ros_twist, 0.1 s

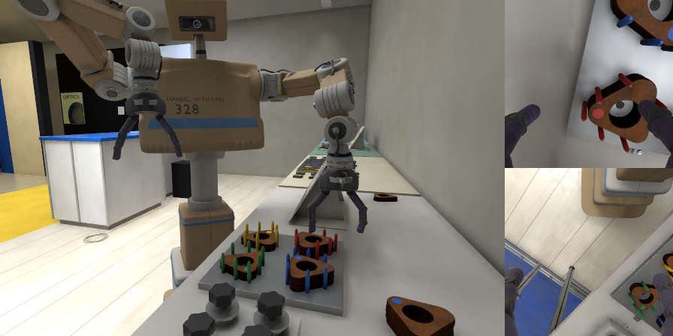R 274 -183 269, 0 0 -100, 0 100 0, 126, tips 0 -74 146, 0 74 147. L 480 237 91, 0 0 -100, -37 -93 0, 99, tips 0 58 146, 0 -58 147. Base. Camera 1036 -179 352, -93 33 -17, 34 94 0

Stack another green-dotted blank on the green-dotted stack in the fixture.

right_twist: {linear: {x: 0.000, y: 0.000, z: 0.000}, angular: {x: 0.00, y: 0.00, z: 0.00}}
right_gripper: {position: 0.126}
right_thumb: {thumb_x: 0.000, thumb_y: 0.000, thumb_z: 0.000}
right_index: {index_x: 0.000, index_y: 0.000, index_z: 0.000}
left_twist: {linear: {x: -0.003, y: 0.002, z: -0.001}, angular: {x: 0.00, y: 0.00, z: 0.00}}
left_gripper: {position: 0.100}
left_thumb: {thumb_x: 0.000, thumb_y: 0.000, thumb_z: 0.000}
left_index: {index_x: 0.000, index_y: 0.000, index_z: 0.000}
cmd_vel: {linear: {x: -0.107, y: 0.108}, angular: {z: 0.22}}
